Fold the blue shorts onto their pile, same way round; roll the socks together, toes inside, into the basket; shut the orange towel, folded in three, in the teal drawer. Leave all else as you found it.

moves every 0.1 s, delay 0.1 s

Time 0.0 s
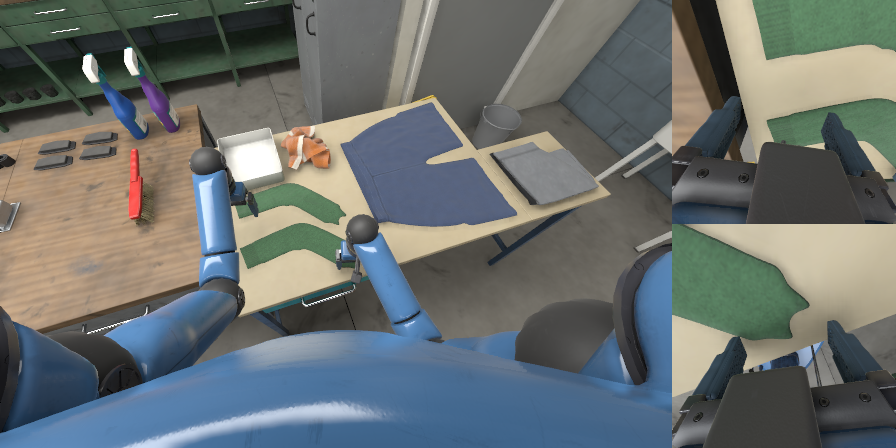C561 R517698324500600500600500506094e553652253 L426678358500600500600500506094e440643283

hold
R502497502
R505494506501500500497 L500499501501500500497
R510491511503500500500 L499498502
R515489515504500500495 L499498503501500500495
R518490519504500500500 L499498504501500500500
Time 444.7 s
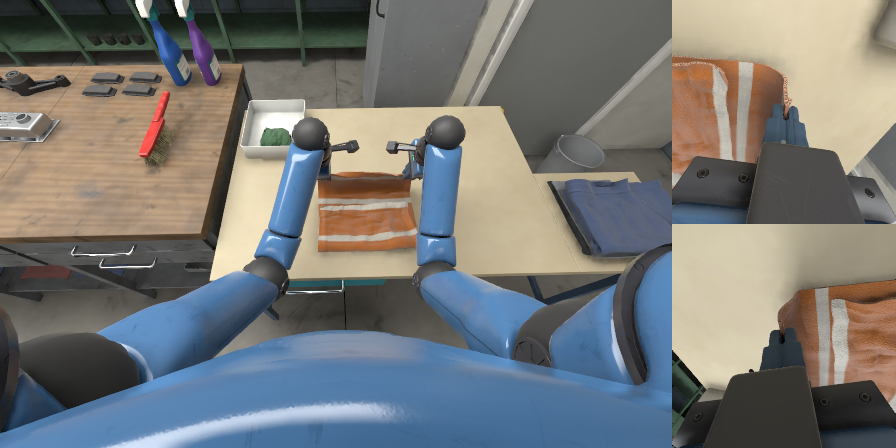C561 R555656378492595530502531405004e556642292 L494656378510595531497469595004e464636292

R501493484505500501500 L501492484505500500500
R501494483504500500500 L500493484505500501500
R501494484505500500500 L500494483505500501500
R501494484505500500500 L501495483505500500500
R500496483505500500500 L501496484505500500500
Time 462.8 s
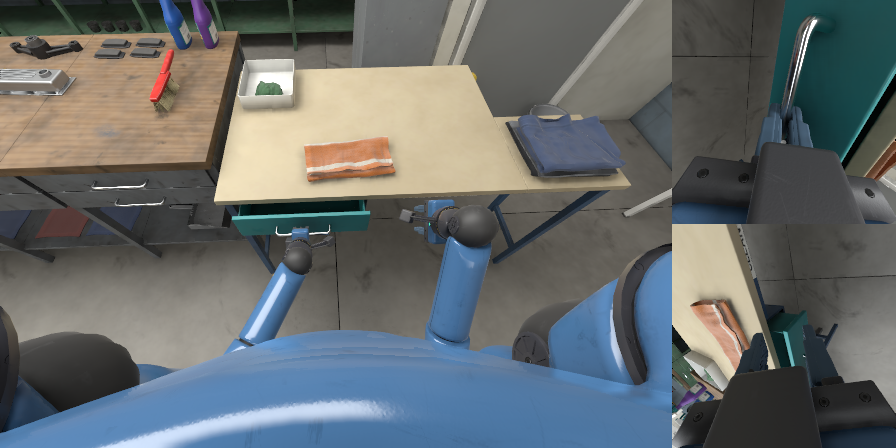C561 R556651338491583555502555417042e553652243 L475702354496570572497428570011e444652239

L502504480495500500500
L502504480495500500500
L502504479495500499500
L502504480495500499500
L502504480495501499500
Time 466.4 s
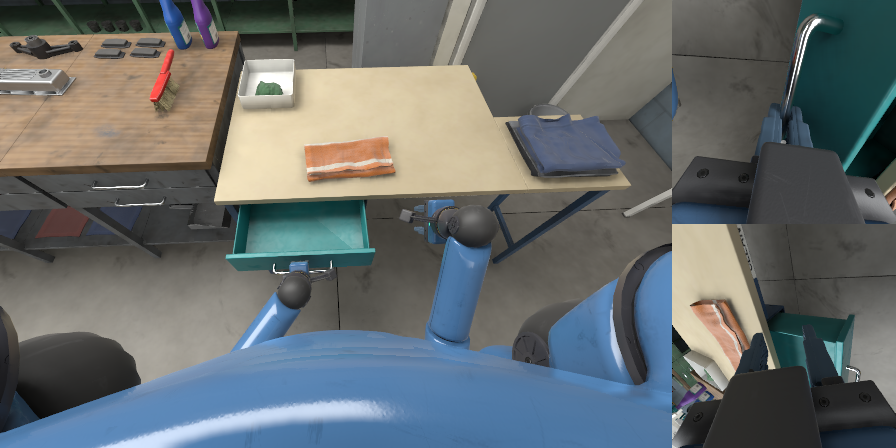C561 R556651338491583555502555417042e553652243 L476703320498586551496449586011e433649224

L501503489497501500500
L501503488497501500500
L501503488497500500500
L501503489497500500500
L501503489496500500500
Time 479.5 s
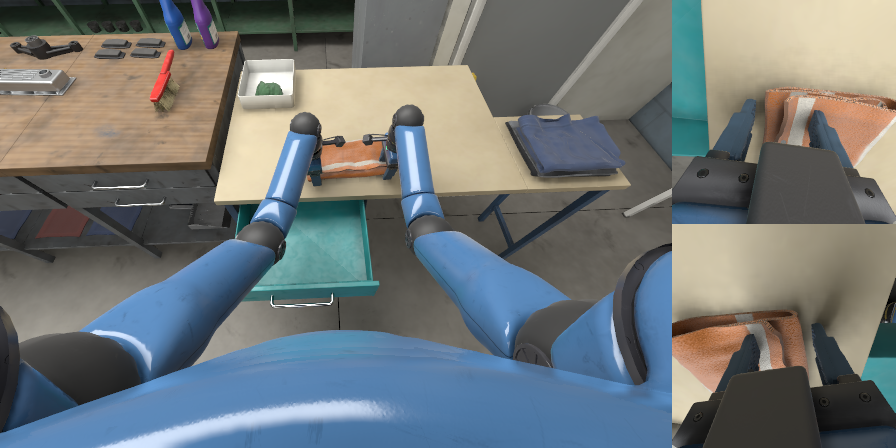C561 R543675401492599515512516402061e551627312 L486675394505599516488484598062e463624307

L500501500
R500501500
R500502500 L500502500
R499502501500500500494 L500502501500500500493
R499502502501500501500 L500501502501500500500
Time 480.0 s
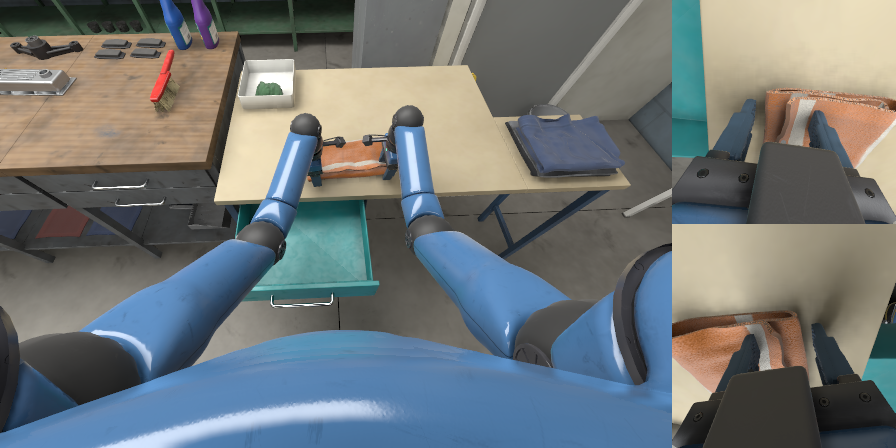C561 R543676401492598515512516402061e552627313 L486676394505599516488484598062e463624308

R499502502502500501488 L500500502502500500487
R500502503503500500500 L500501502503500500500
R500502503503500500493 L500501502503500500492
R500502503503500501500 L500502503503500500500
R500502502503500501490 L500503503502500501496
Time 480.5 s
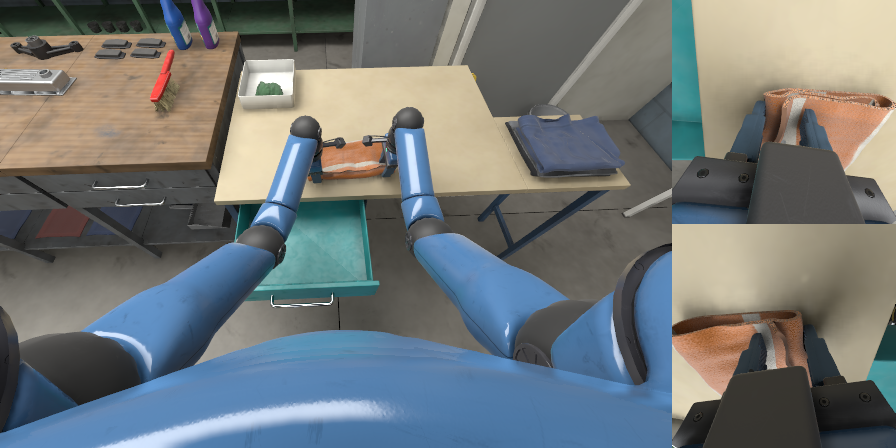C561 R543676402491598519512520403044e552628312 L486676395505598521488479597041e463626306

R500503503503500501490 L500503503502500501500
R499502503502500501497 L499503503502500500493
R499503503503500500500 L499503503503500500500
R500503503503499500493 L499503503503500500495
R500503503502499501500 L500503503503500500500
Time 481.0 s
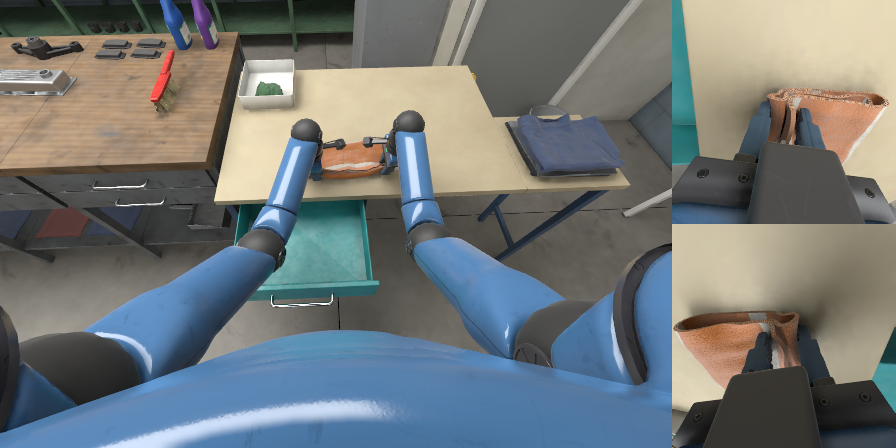C561 R543676403490596525512526404026e552630310 L486676397504596526489474596027e463627305

R500503503502500501495 L500503503502500500493
R500503503503500500500 L500503504502500500500
R500503503502500500494 L499503503503499500493
R499503503502500501500 L499503502503499500500
R500503502502500501494 L499504502502500501491
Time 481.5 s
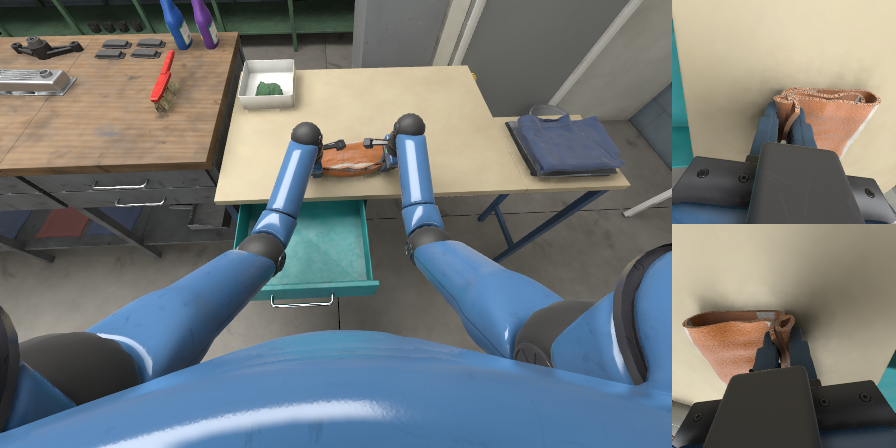C561 R543676404490595529512530405016e552631308 L486676398503595531488469594017e463629303

R500503502502500500500 L499504503502500501491
R500504503502500500493 L499505503502500500500
R500504503502500501493 L499505502502500500500
R500503503502500501495 L498505502502500501494
R500503503502500500495 L498505502502500501500
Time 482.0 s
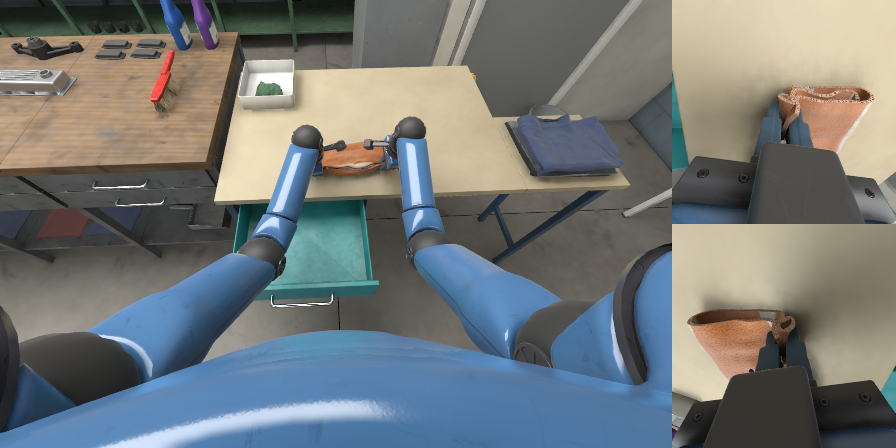C561 R543676405488593534511535407011e552633307 L486675399503593536488464593012e462630302

R500503503502500500495
L499505501
R500503501 L499506501499500500495
L499506500499501500495
R500504501 L499505500499501500495
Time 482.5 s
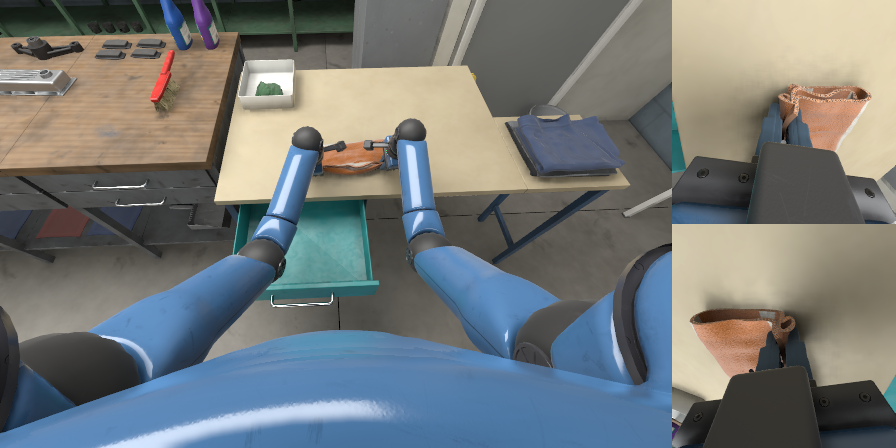C561 R543676406488592536512537408010e552634306 L486675400503592538488462592010e462631301

hold
hold
L499506500
hold
L498506500499500501500
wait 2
R500500502500500500500 L499503501500500500500
R500496503 L499499502
R499491504501501500500 L498494503501500501500
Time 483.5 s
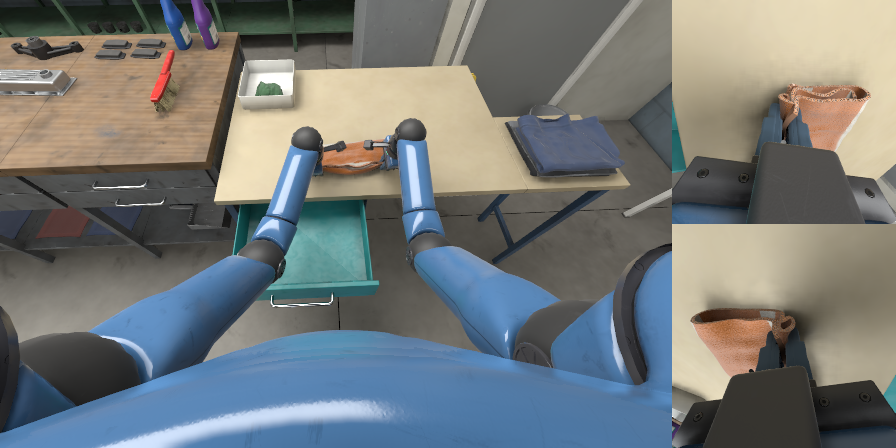C561 R543675406488592536512538408010e552634306 L486675399503592539488462592010e462631301

R499486504502501500500 L498488503502501501500
R500481503503501501500 L499482503502501501500
R500478502504501501500 L499479503503501501500
R500478501 L499478502504501501500
R499478501503500500500 L498478501503500501500
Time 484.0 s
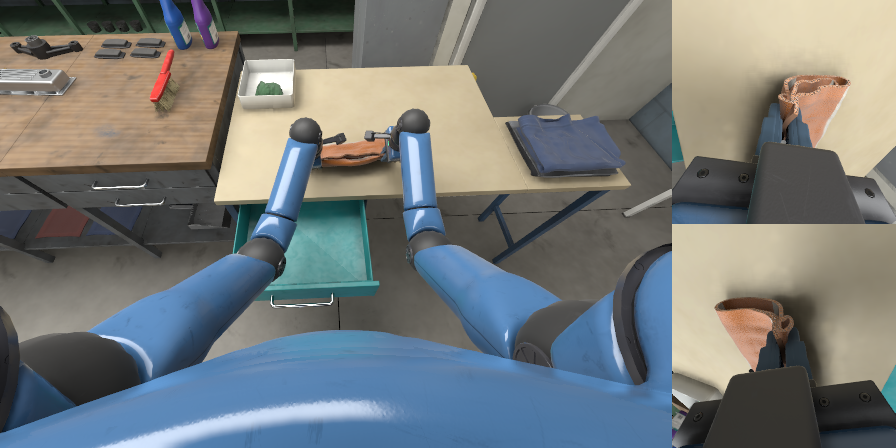C561 R543666407488591540510541409010e552633306 L485667401502591542490459590010e462630301

R497477502504500500500 L497478501503500501500
R496478501504500500500 L496477502503501501500
R496478500503501501500 L495478501503501500500
R495479500503501501500 L495479501504500500500
R494481499503500500500 L494482499
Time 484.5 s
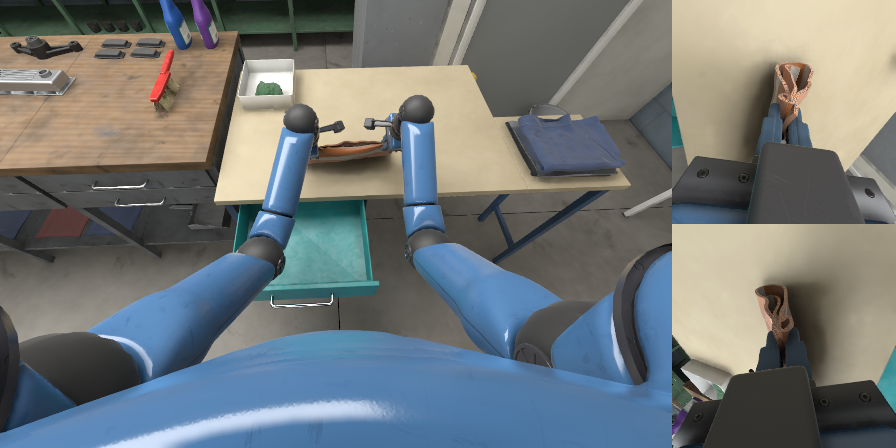C561 R541654408488588545509546412010e552632307 L483655401502588547491454588010e462630301

R493483498503500500500 L493483498503501501500
R491484494 L491483495
R490484490502501500500 L490484490502500500500
R489484486503501500500 L489485487502500500500
R487486484 L488486485502501500500
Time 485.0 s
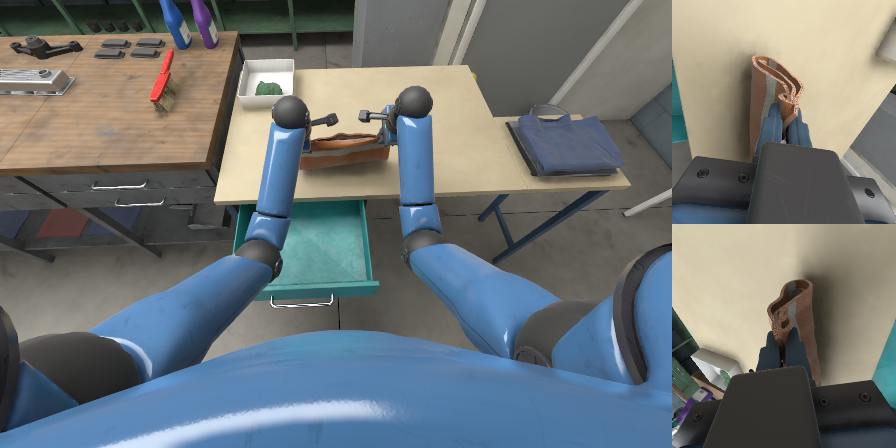C561 R536645404488587549508550414010e549632306 L478645398502586550491450586010e461631300

R487489483502500501500 L487488484502501501500
R487492483502500501500 L487492484502500501500
R488496483502501500500 L488495485502500500500
R488497485 L488498485
R488499484 L488499485501501500500
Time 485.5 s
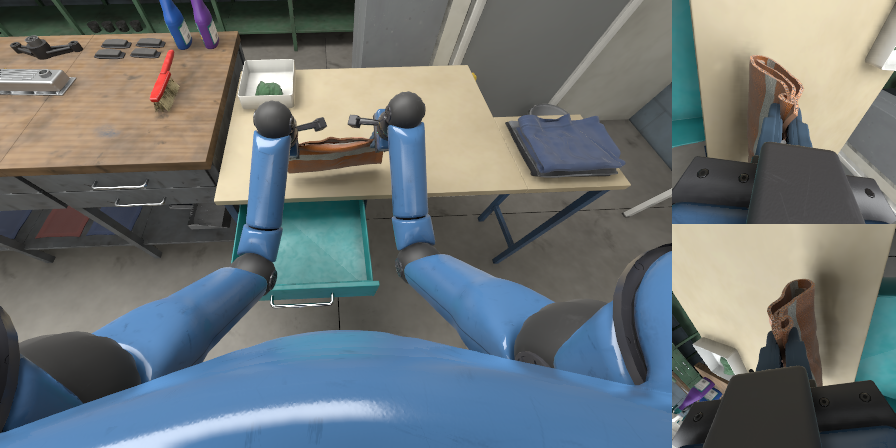C561 R529640395488585552507552415010e546636301 L471641390502585553492447585010e457636295

R488499483 L488500485
R488500483 L488500484
R488500483501501500500 L488499483
R488500482 L487499482
R488499482 L487499483501501501500
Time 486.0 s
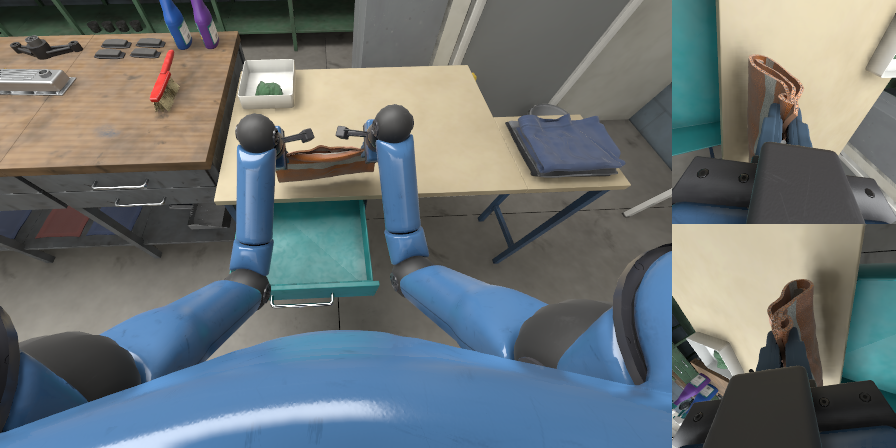C561 R522640386489585552507553415010e544640295 L464641381502585553493447585010e454640288

R488499482 L488500483
R488499481 L488500482
R488499482501501500500 L488499483501501500500
R489500482 L489500483
R489500482 L489500483
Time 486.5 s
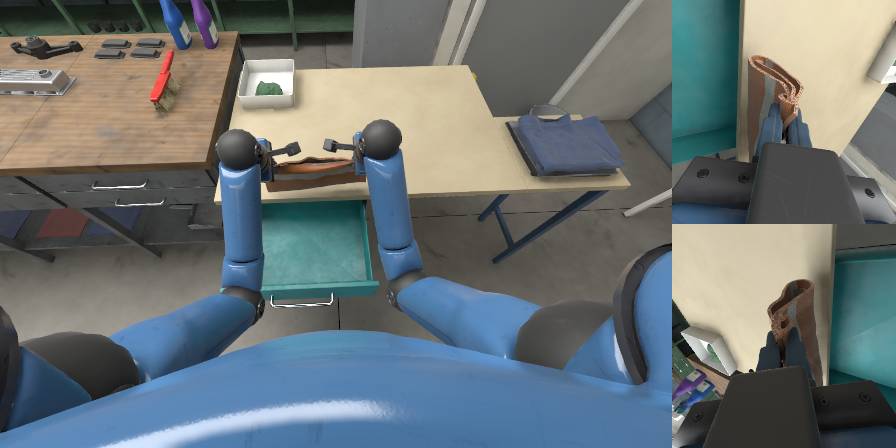C561 R515640376489584553506553416010e541643288 L458640371503584554494446584010e450644281

R489500483 L489500484
R489501483 L489502484
R490504483499501500500 L489503484499501500500
R490506483498501500500 L490506484498501500500
R490508484498500500500 L490508485498501500500
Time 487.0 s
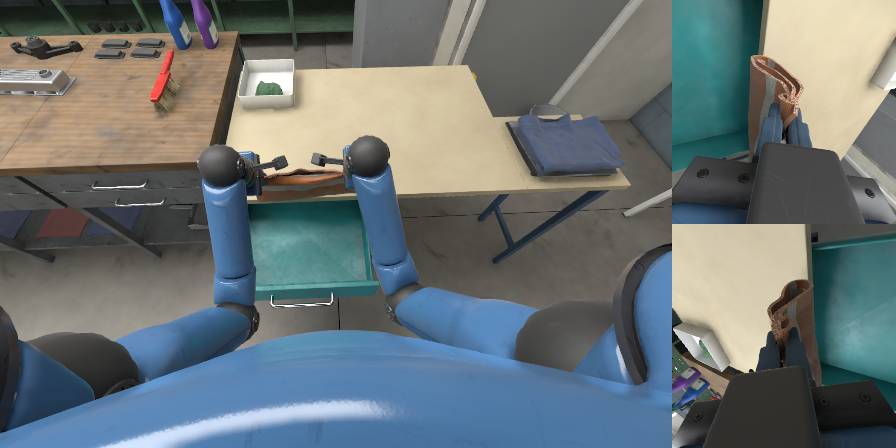C561 R510641366490585552505552415010e540645282 L452642362503585553495447585010e448647274

R491511484498501501500 L491511485498501500500
R491512484498501501500 L491512485498501500500
R492511485 L492511486498500500500
R493510487499501500500 L493510488498500501500
R495508490 L494508491
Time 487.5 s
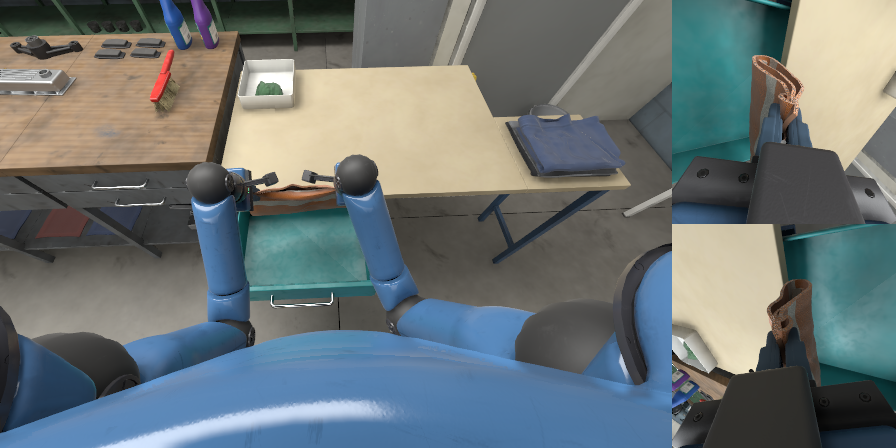C561 R505647358490587549505549413010e540647276 L447648354504587549495451587010e446649266

R497505494499500500500 L496505494499501500500
R498502497499500500500 L499502497
L500501499
hold
hold
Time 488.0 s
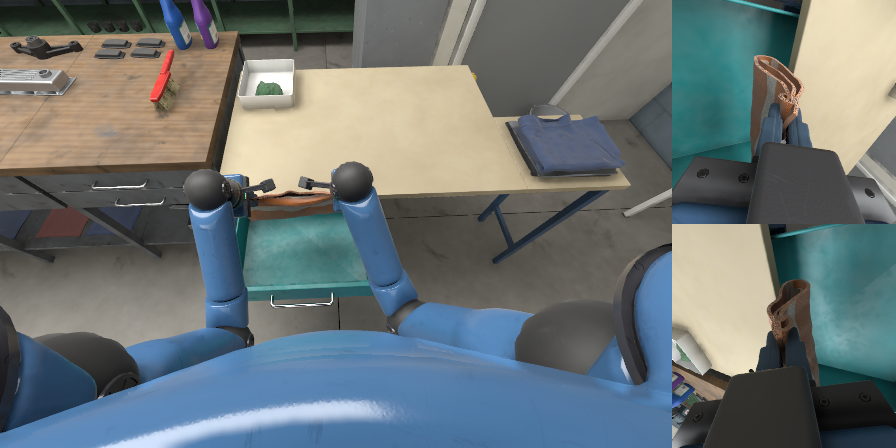C561 R503649355490588547505548412010e540648273 L445650352504587548496452587010e446650262

hold
hold
hold
hold
hold
hold
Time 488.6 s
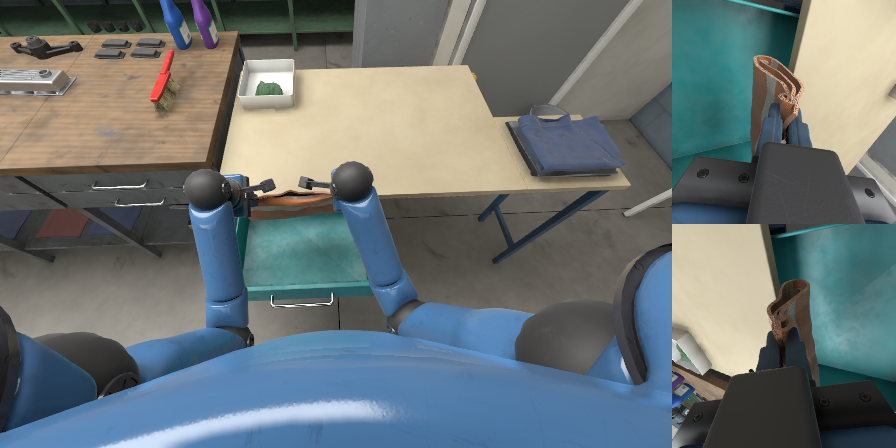C561 R503649355490588547505548412010e540648273 L445650352504587548495452588010e446650263

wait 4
R500502501 L500502501
R500505501 L499504502
R500508502 L499507502
R499510503 L499510503
R499512504500501500500 L499512504499501500500
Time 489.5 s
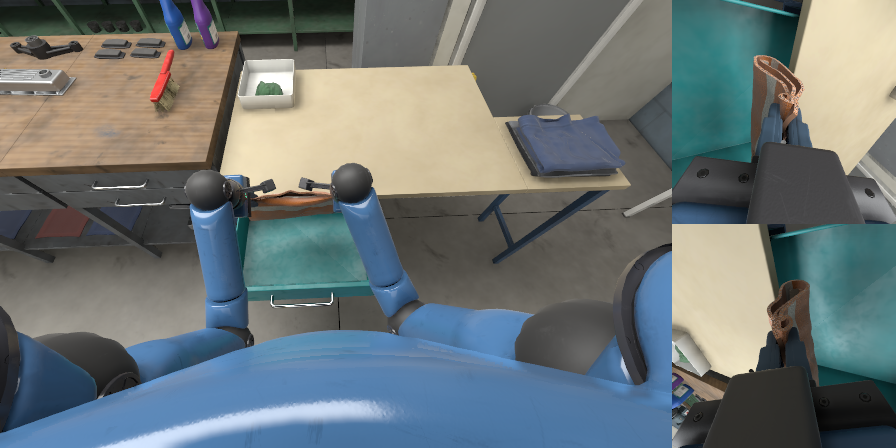C561 R503652356490588547505548412010e541648273 L445652353504587548495452588010e446650262

R499514505 L499513504
R499515505 L499514505
R499515504 L499514505
R499514504 L500514504
R500514504499500500500 L500514504499500500500
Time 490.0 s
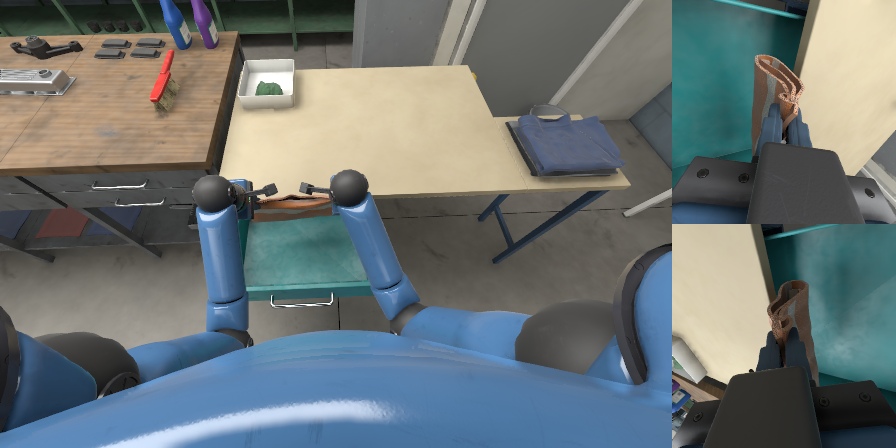C561 R502660358491588547504548412010e542649271 L444660355505588547496453588010e446651260

R500515504 L499515504
R499515505 L499515505
R499515505 L499515505
R500515505499501500500 L499515504
R500515505 L500515504499501500500
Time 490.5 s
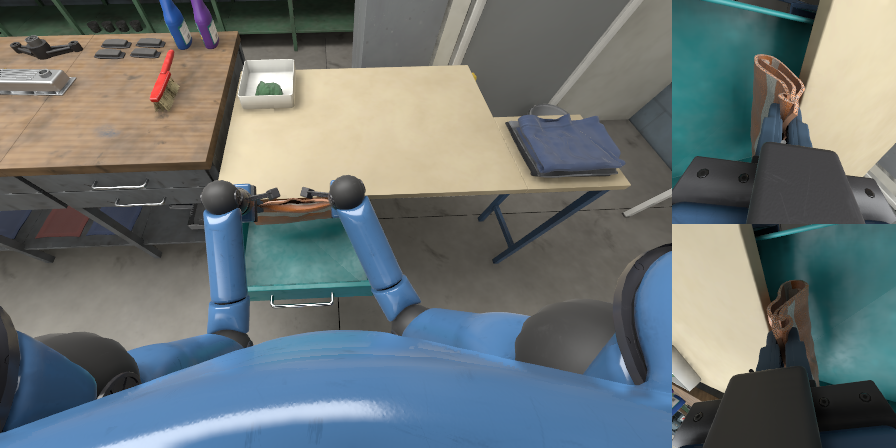C561 R502668361491588546505547412010e543649270 L444668358505588547495454588010e446651259

R500515504 L500515504
R500515503 L500514503499500500500
R500514501499500501500 L500514501
R500513498 L500513498499500501500
R500512496499500500500 L500512495498500500500
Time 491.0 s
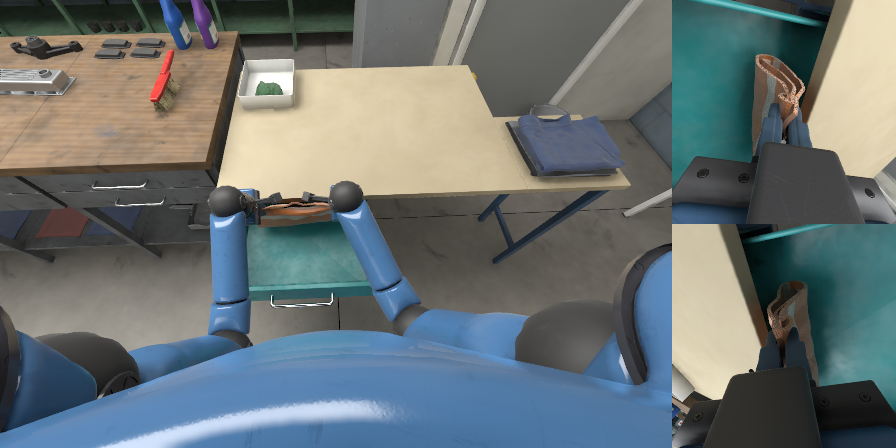C561 R502677363491589545504545411010e544649270 L444677360505589546495455589010e446651258

R500512492498500500500 L501512493498501500500
R500512490497501500500 L500512490498501500500
R501511488 L500512487497500500500
R501511487498500500500 L501511486
R501511486498500500500 L501511486498500500500
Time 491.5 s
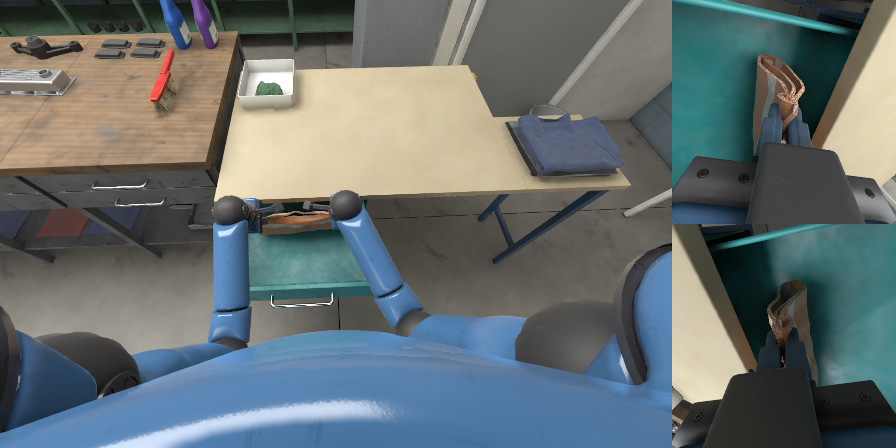C561 R502684359491590542504543410010e545650266 L444684356505590542495458591010e446651254

R501511485497500500500 L501511486497500500500
R501511486497500500500 L501511486
R501512487497500500500 L501512487497501500500
R501512488497500500500 L501512488496501500500
R501512489497500500500 L500512489496500500500
